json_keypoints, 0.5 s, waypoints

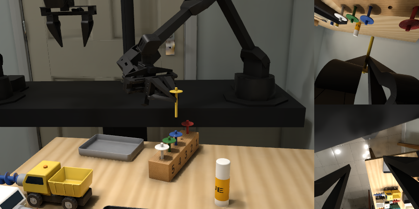R 239 -96 253, -2 0 -100, 4 100 0, 66. L 444 198 147, 73 65 -23, -67 74 -5, 5. Camera 1174 210 349, -96 -7 -29, -6 100 -2
{"right": {"points": [241.2, -96.7, 373.5, 237.0, -139.4, 253.4, 240.6, -53.4, 253.6]}, "left": {"points": [356.4, 120.5, 173.9, 435.3, 207.5, 146.2, 452.0, 189.1, 147.4]}}

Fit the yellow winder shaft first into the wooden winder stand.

{"right": {"points": [241.4, -96.5, 373.4, 237.1, -139.3, 253.4, 240.8, -53.3, 253.4]}, "left": {"points": [353.5, 132.4, 139.2, 433.3, 217.5, 109.2, 446.7, 202.6, 109.4]}}
